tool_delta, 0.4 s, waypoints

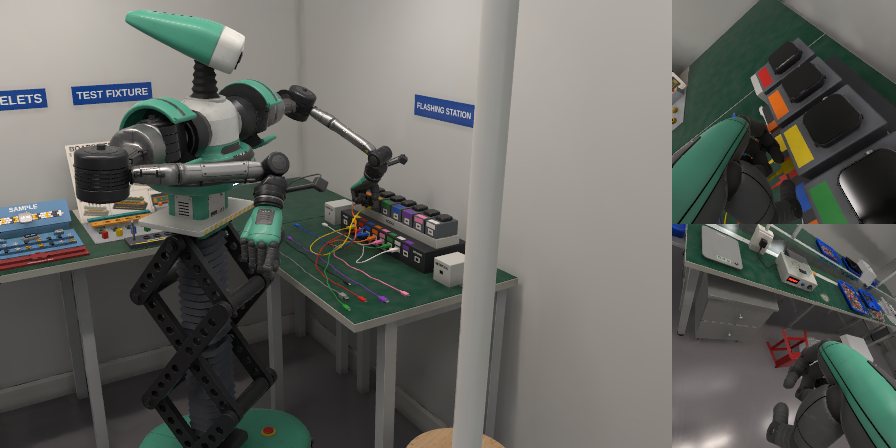R -128 512 1183, 0 100 0, -12 0 -99, 8, tips 18 30 107, 18 64 108, 6 44 74, -10 40 66, -21 39 60. L 111 654 2062, 7 100 -6, 51 -9 -86, 10, tips 18 -29 107, 18 -65 107, 6 -44 73, -10 -40 62, -22 -39 57. Base. Camera 763, 0 32 95, 100 0 0

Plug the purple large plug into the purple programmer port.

R499500500500500500499t500500500i500500500m500500500l500500500 L457511475501499514499t500499500i499501500m500500500r500500503l500500501 B500500500
